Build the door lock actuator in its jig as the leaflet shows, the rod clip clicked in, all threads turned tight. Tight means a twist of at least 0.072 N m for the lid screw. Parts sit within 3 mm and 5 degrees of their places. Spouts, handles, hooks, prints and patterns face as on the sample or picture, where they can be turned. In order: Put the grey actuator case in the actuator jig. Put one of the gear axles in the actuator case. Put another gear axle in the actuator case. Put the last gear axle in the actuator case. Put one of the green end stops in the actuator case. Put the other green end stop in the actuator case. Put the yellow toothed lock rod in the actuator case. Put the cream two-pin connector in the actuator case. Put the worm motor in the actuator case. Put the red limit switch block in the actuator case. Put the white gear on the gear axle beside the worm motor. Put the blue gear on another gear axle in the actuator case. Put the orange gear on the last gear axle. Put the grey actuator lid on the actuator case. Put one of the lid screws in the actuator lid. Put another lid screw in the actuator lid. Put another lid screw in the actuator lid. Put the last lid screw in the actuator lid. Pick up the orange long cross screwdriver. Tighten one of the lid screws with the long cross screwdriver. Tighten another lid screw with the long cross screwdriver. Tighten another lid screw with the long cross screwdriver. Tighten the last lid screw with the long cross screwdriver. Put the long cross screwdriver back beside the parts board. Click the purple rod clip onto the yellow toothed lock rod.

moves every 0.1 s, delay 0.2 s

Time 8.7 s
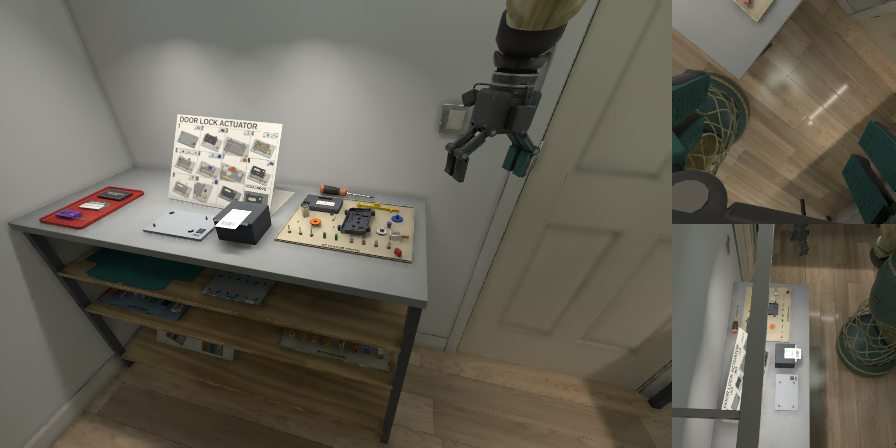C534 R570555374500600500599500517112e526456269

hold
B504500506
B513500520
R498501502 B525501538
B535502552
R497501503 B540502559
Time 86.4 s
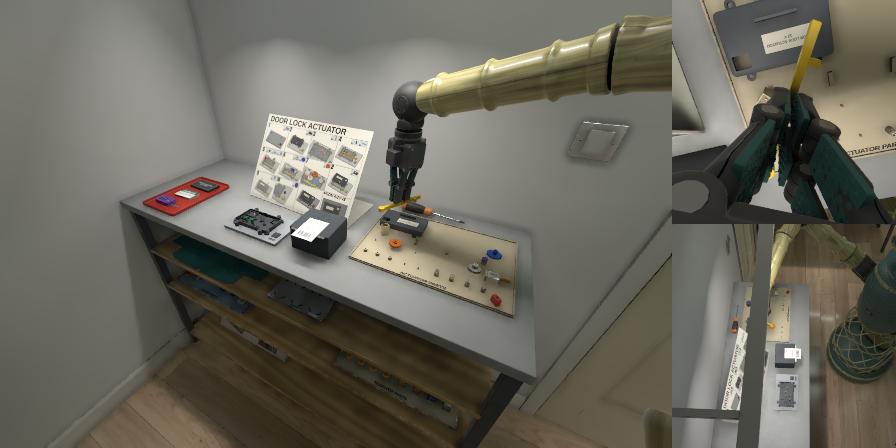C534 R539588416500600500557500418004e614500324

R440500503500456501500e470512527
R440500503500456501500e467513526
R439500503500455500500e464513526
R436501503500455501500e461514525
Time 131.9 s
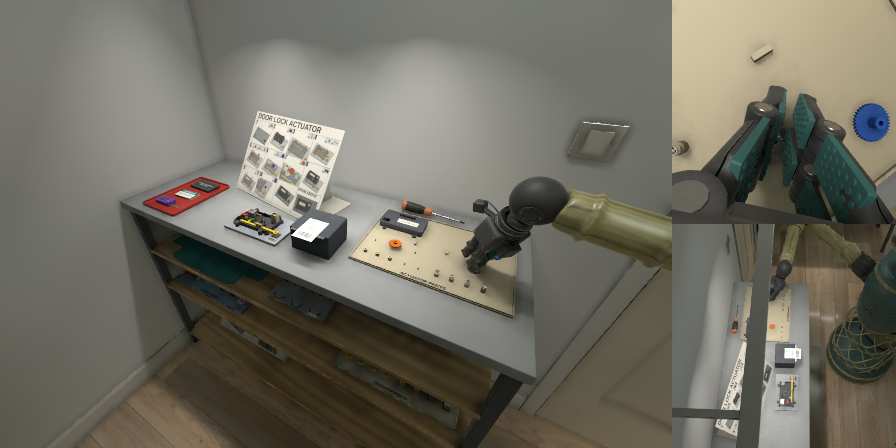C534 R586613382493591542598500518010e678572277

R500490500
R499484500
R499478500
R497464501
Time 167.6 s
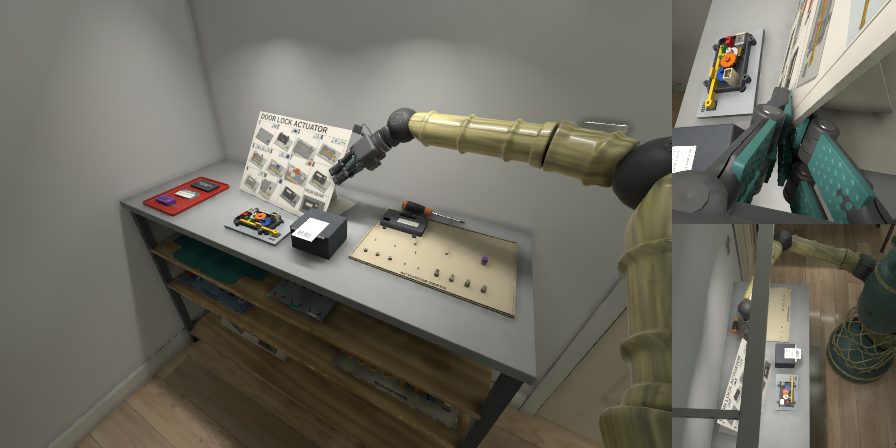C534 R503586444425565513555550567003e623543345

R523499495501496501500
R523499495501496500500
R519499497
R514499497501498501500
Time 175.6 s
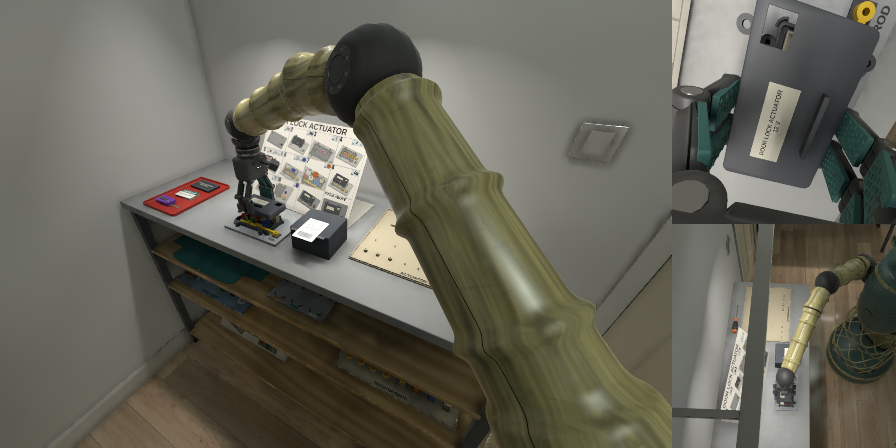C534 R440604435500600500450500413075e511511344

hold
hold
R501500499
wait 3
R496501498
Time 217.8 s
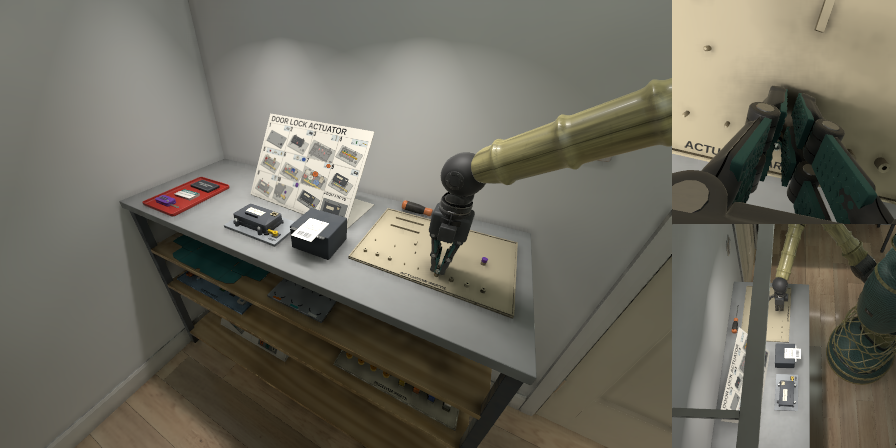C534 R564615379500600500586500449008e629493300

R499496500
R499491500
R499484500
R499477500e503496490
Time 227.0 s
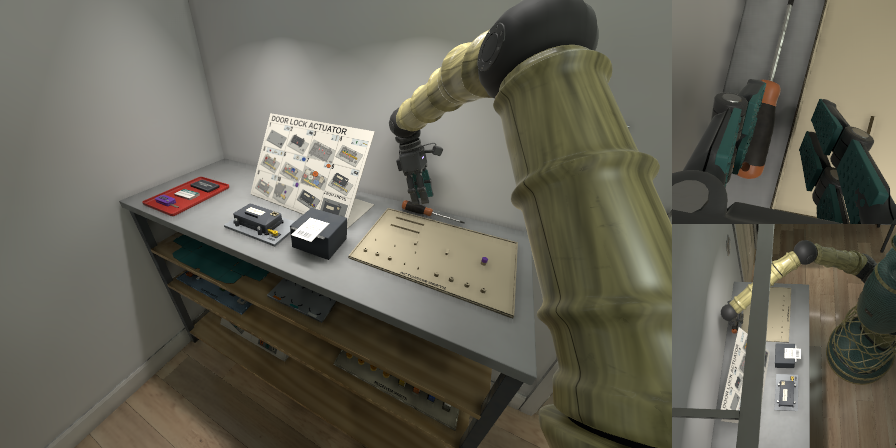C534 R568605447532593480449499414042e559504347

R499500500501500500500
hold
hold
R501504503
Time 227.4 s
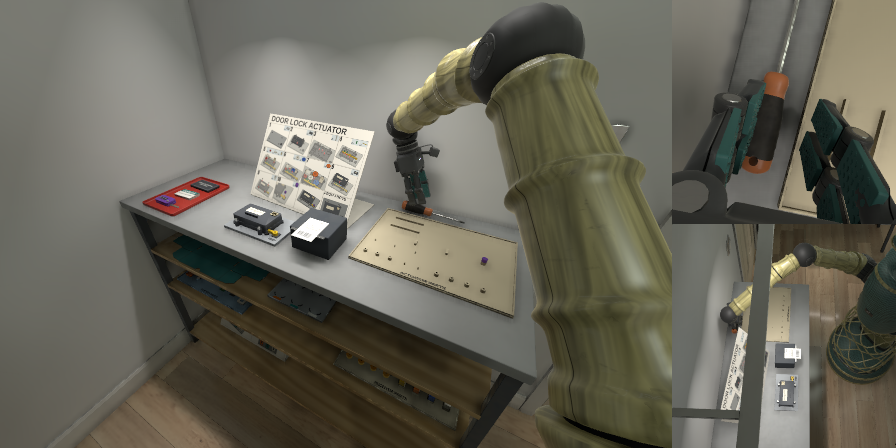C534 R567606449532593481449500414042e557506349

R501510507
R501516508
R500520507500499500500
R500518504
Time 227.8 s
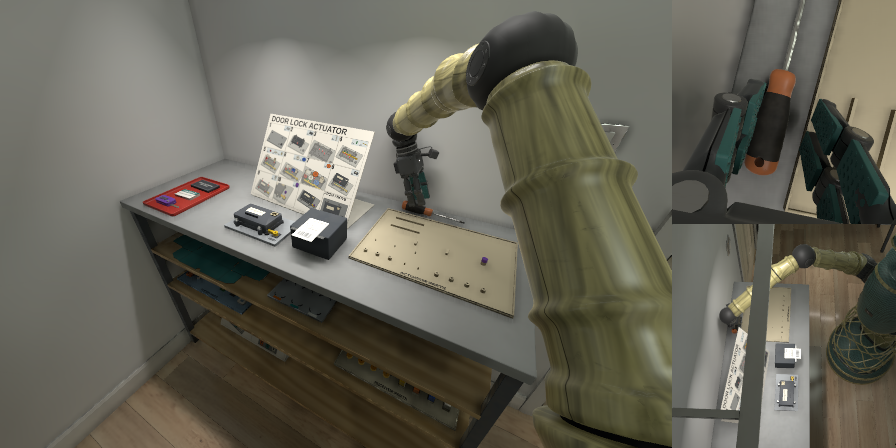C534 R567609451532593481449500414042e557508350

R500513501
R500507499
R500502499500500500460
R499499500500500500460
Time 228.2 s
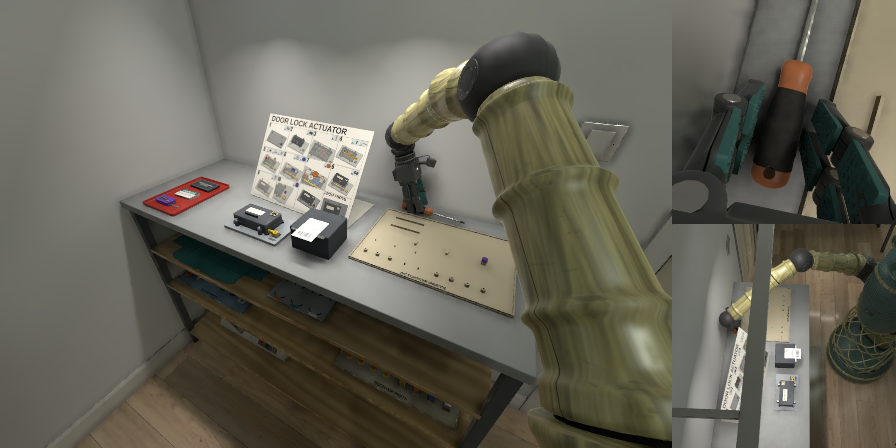C534 R567616452532593481449500414042e556513353

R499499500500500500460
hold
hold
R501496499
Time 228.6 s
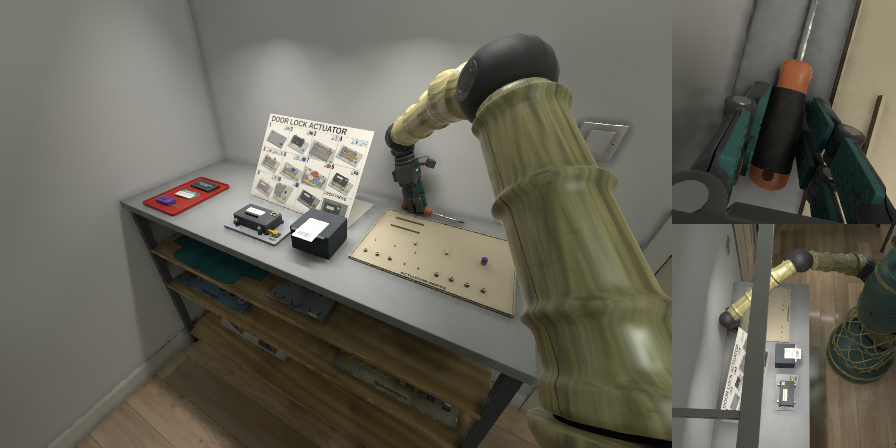C534 R567616452532593481450500414032e556513353

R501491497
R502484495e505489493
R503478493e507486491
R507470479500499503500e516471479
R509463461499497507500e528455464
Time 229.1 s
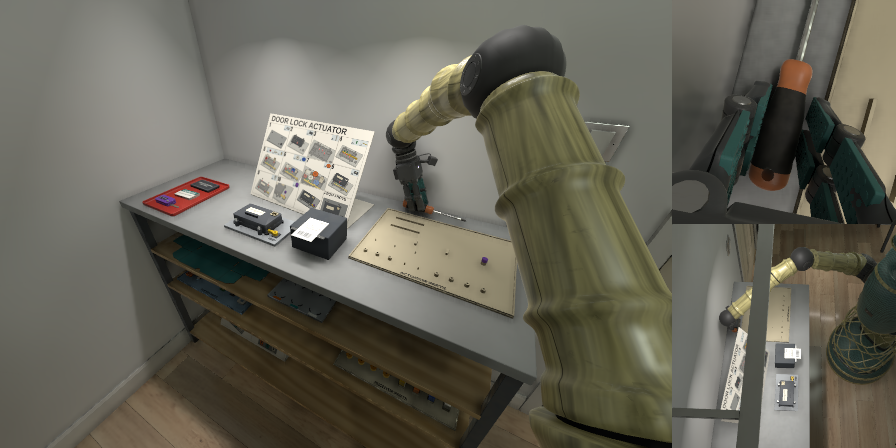C534 R568613451532593481450500414033e557511351

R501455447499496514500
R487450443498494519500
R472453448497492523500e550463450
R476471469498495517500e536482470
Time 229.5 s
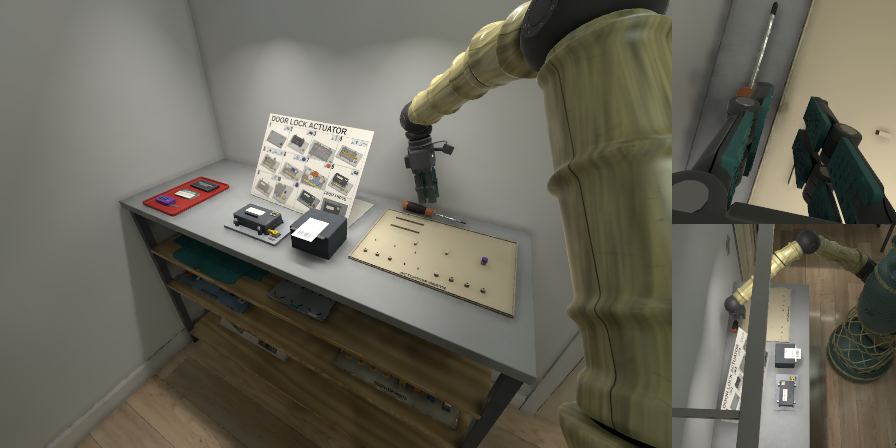C534 R570598436523596482453495412019e568493337

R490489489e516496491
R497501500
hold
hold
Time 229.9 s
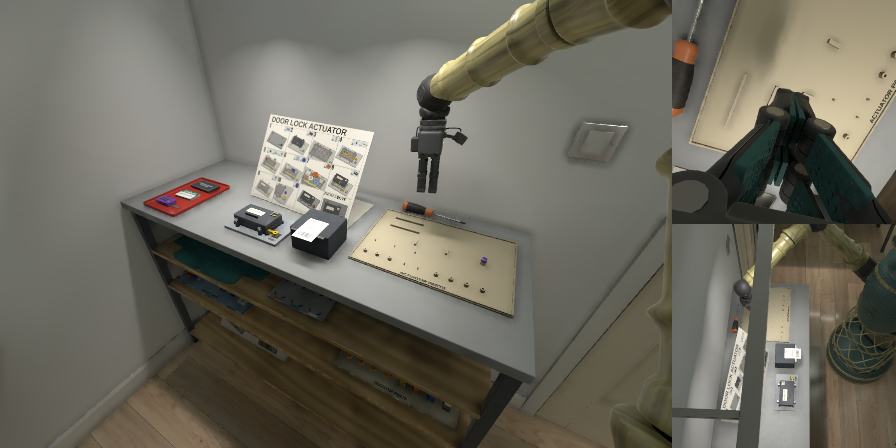C534 R562585422503598482462484409000e582483323

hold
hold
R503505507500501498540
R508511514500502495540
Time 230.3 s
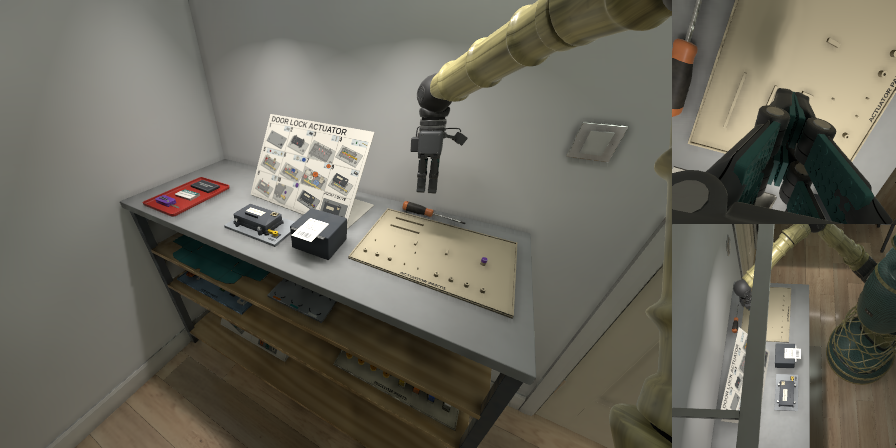C534 R562585422502598481462484409000e582483323

R514520523500503491540
R517526530501503489521
R517529533501503488500e474527532
R514529534501504487500e473531533
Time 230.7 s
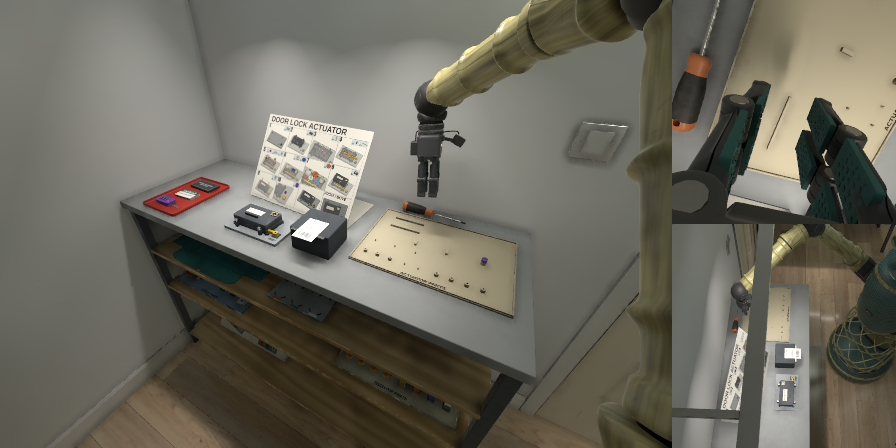C534 R565590428509598481459486410042e578487329

R504526533501504488500e470531531
R495522530502503489500e469529527
R490515521502502492500
R490508511501501495500
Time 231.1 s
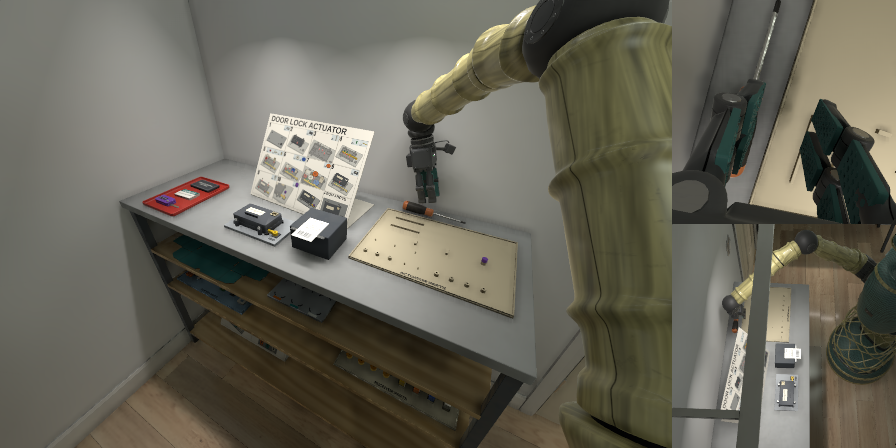C534 R571602442525595480452494413042e566500343

R495502504501500497500
hold
hold
hold
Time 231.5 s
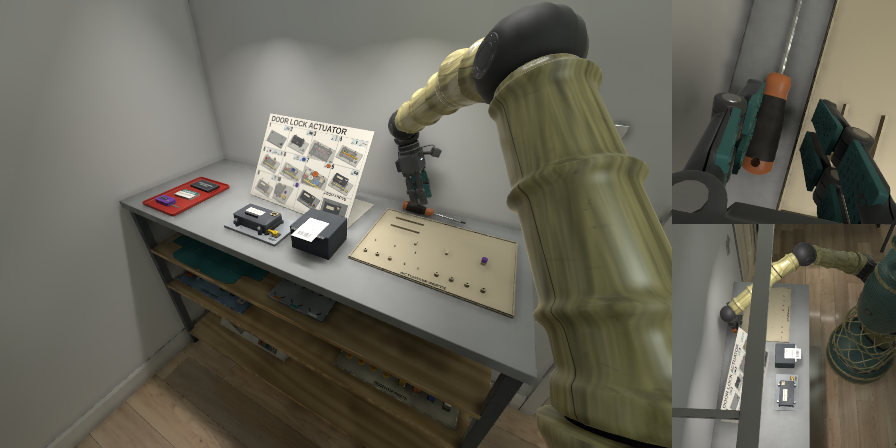C534 R568607448532593481450499413042e558506349

R500500500
hold
R500503502
R500507505
R501514506
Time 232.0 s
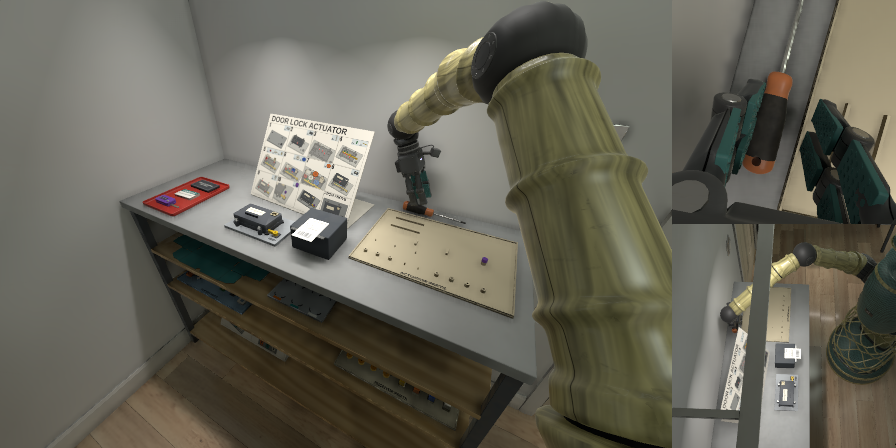C534 R568607449533593481450500413042e558506349

R501519505
R500519503
R499515502
R499508500
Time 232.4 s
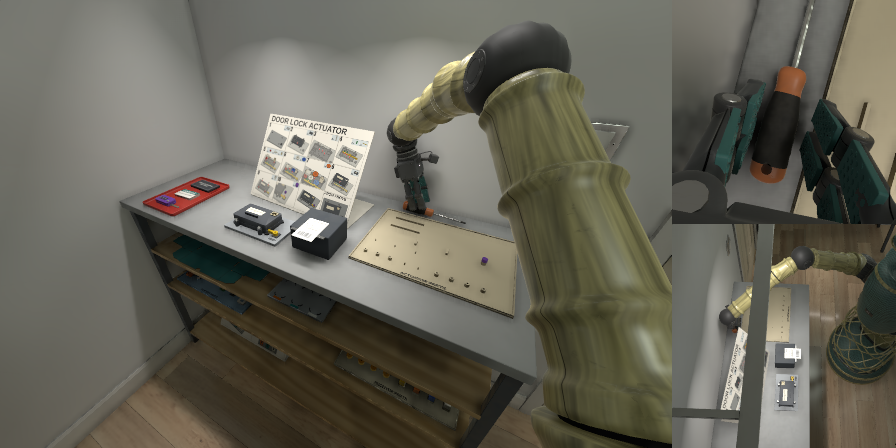C534 R568614451533593481450500413042e557510351

R500503499
R500500499501500500460
R500499500500500500460
R499499500500500500461
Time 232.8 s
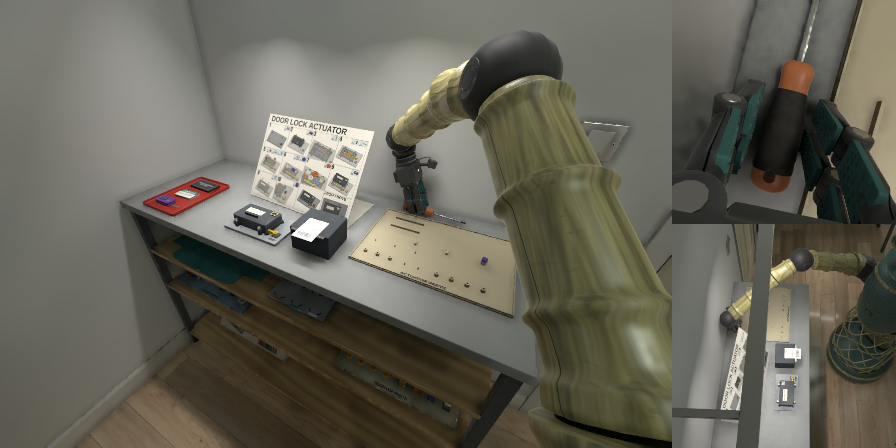C534 R568617451533593481450500413042e557513353

hold
hold
hold
R500497499
R501492497
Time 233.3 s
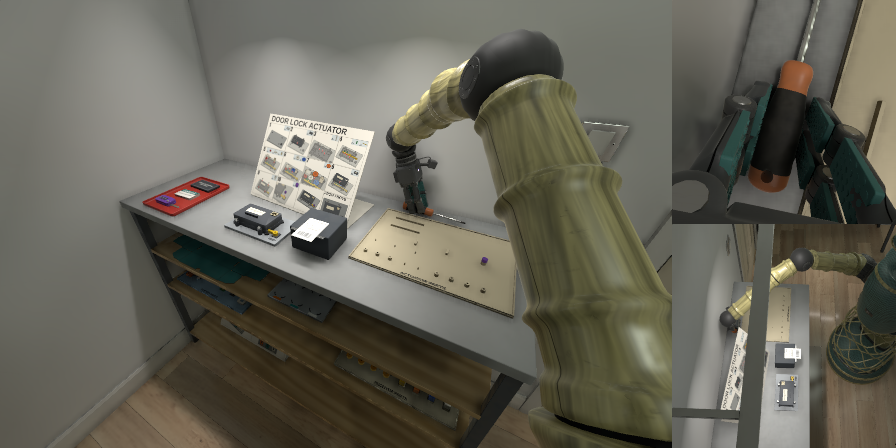C534 R568617451532593482450500413032e557512353

R502485496e506491495
R503479495
R505474486499499502500
R508470470499498505500
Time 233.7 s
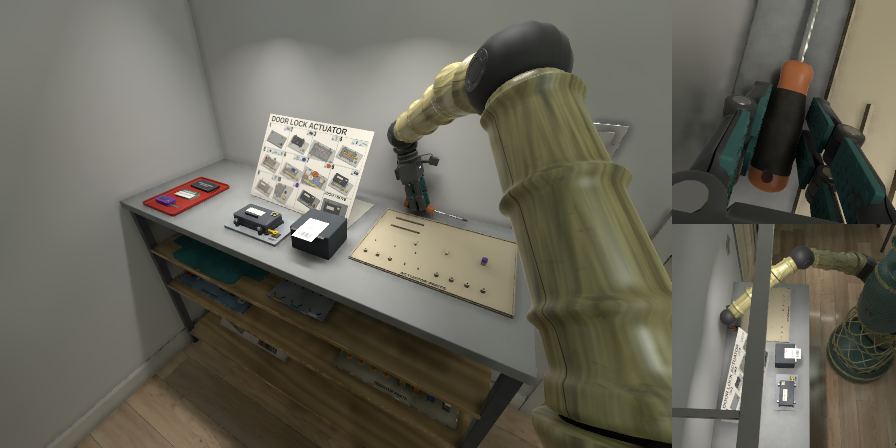C534 R569613450532593482450500413032e558510351

R505462456499497510500
R497455447498496515500e543452452
R483454449498494519500e549460451
R469457455498493522500e548471455
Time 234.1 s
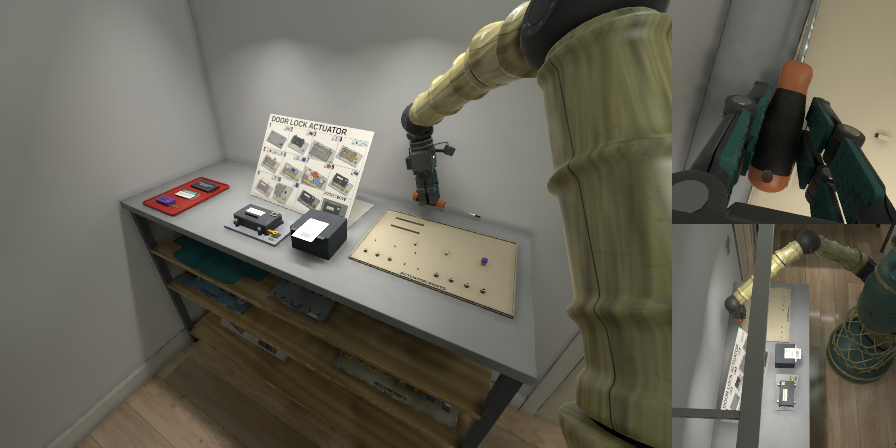C534 R571599436523596482454495411032e566496340

R461459460498492524500e549482461
R459460462499491526500
R461462464500490528500
R464463467501490529500
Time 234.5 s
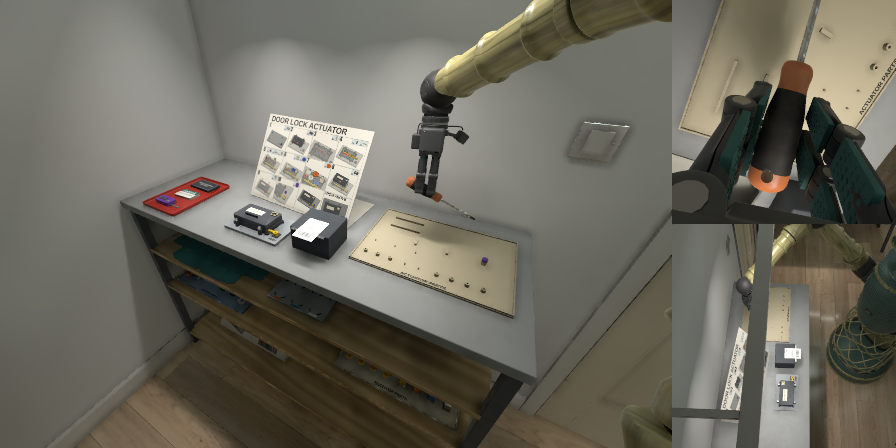C534 R558580417494598482468481407032e586482320

R466466471502491530500e562516477
R468469474503491530500e562525483
R470474479505492530500e557530489
R470478483506492529500e551534494
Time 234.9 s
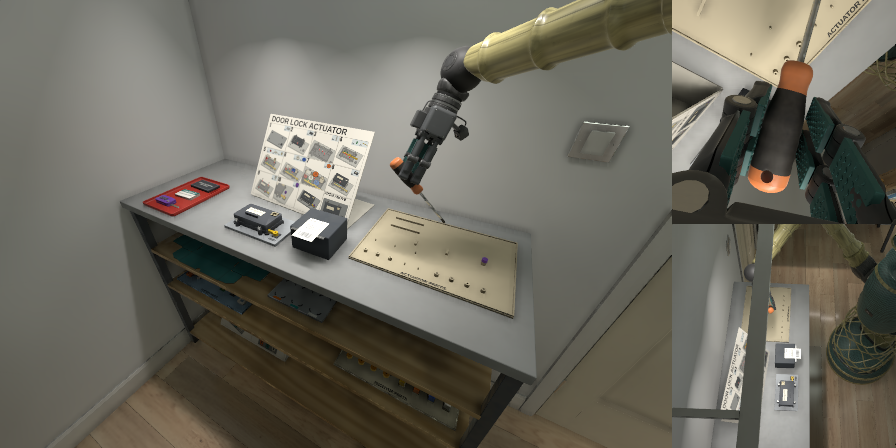C534 R542565404457589482491476403032e609483307

R470482487506493528500e544537501
R469488491506494526500e537539506
R469493495506496524500
R466496499506497521500
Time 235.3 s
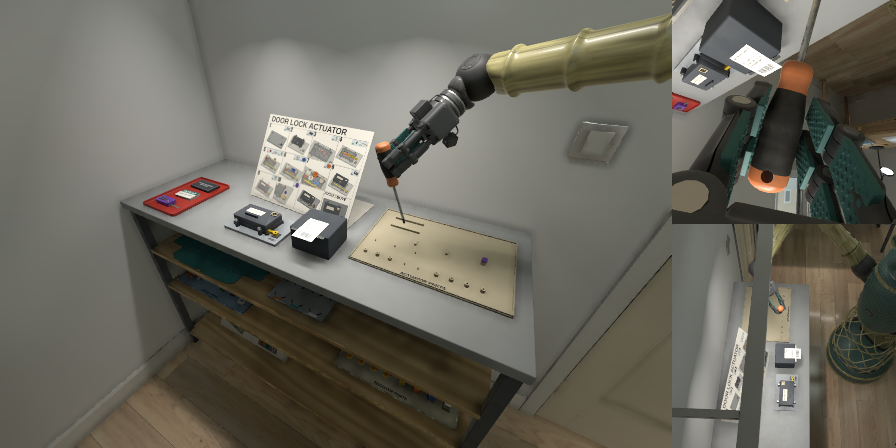C534 R530557397427566483510485402032e630496304

R461498503505498517500
R455500507504499512500
R449501511502500508500
R444502513501500504500e469500532
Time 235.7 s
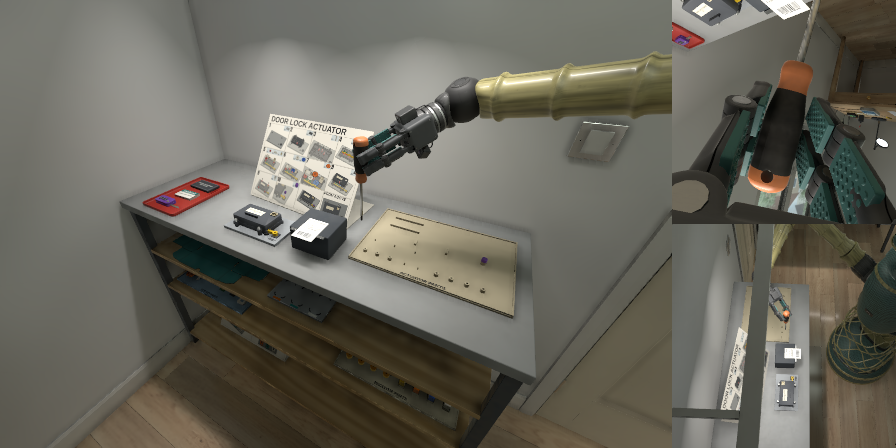C534 R514555397413546484517497401032e637508310

R446502514e465497531
R453501513e468496525
R466501509
R478501506
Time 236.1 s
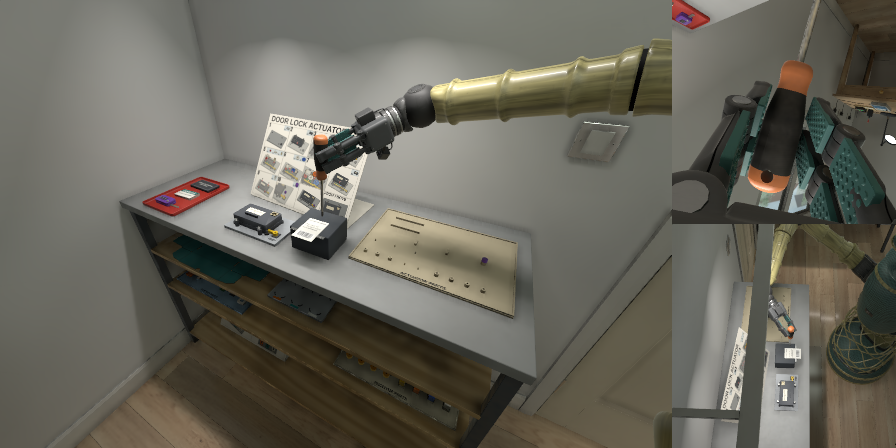C534 R492556402411542484518499402032e625508322

R488500504
R495500502
hold
hold
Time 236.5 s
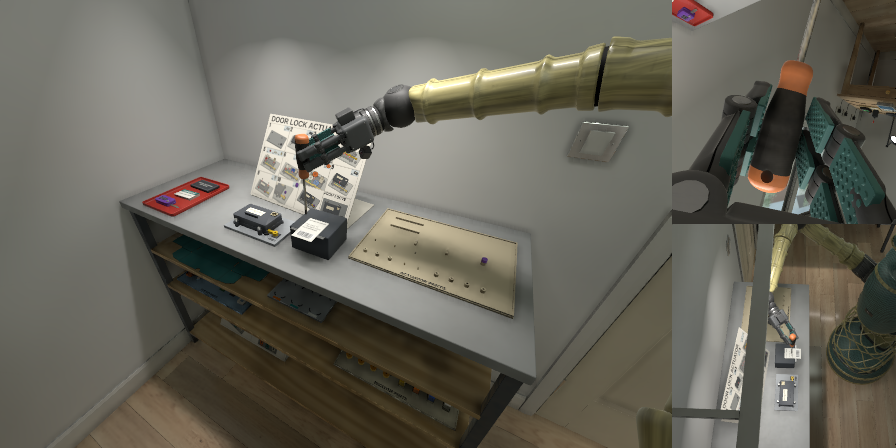C534 R484556404410542484517499401032e617507328

B501500501
B509500511
R499500500 B522501528
R496503503 B534501545
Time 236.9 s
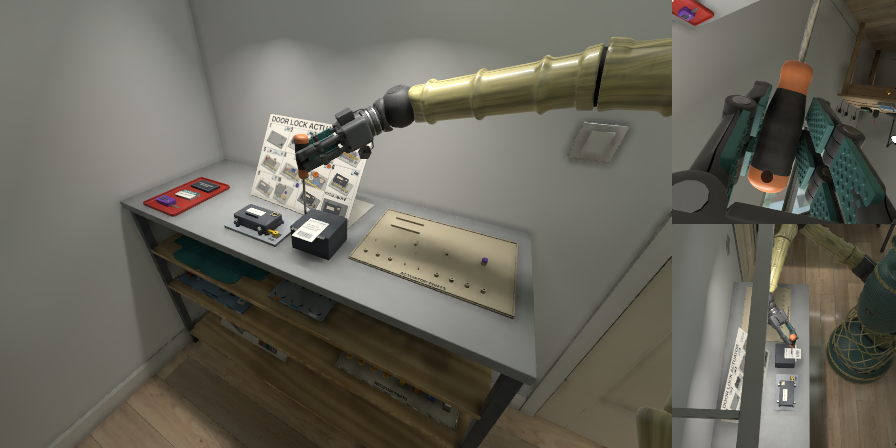C534 R484556405410542485517500401032e617507328

B540502552
R497500500 B537502549
B526501535
R501496497 B512501515
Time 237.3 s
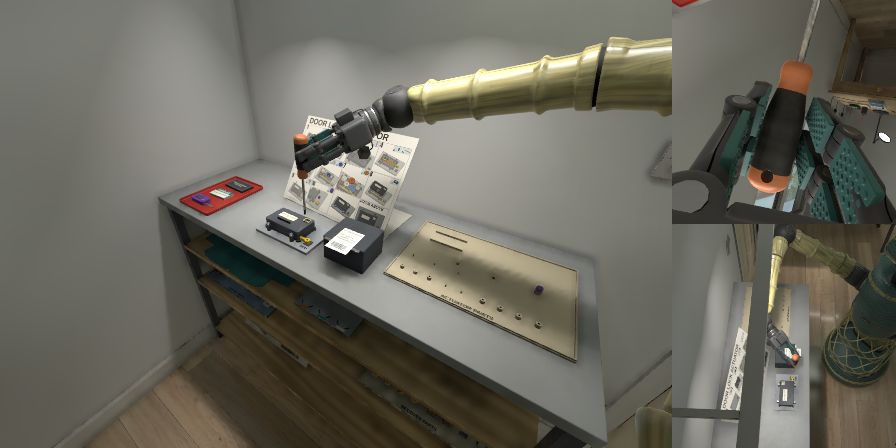C534 R483557404411542484517499401032e620507323

R504497497
hold
hold
R498501501
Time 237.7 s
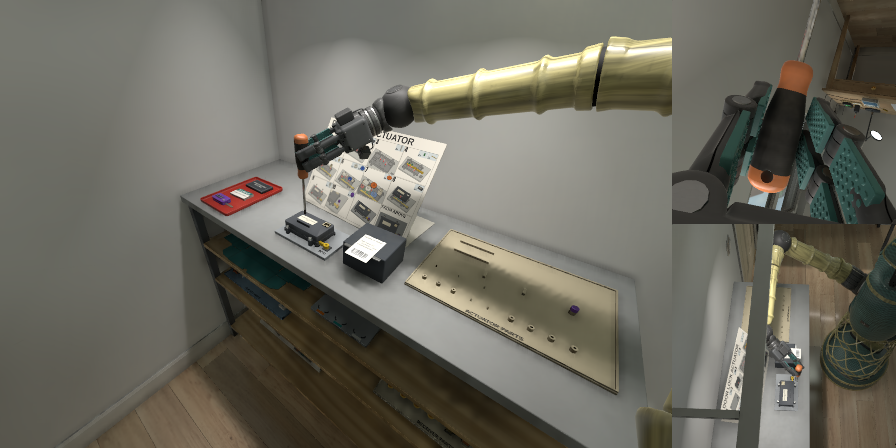C534 R484556405410542484517500401032e617507329

hold
hold
hold
hold
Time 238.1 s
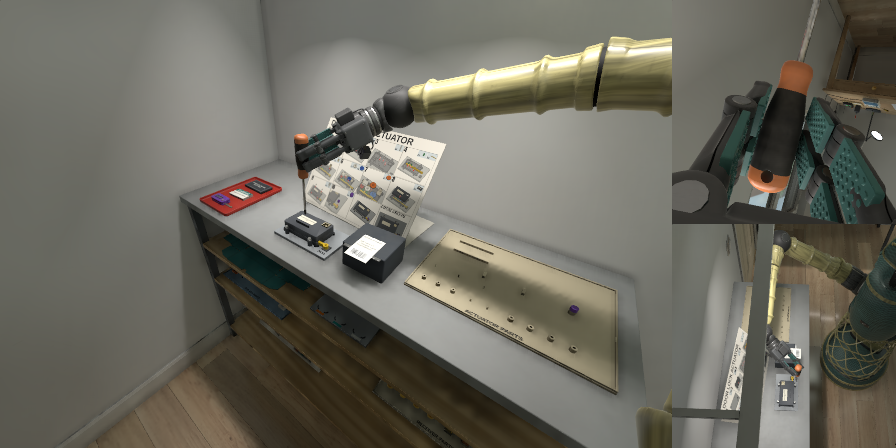C534 R484556404410542484517500401032e617507328

hold
R499507499 B500500500
R499517499
R499528500
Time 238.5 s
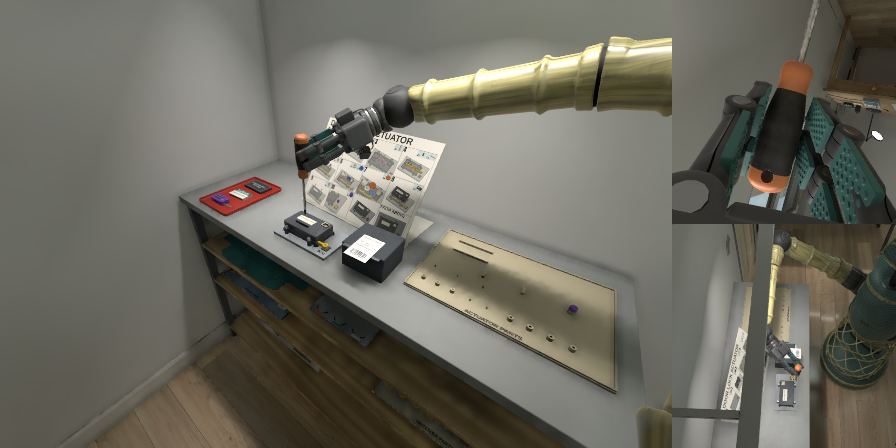C534 R484556404410542484517500401032e617507328

R499533500
R498529500
R499520499
R499511499
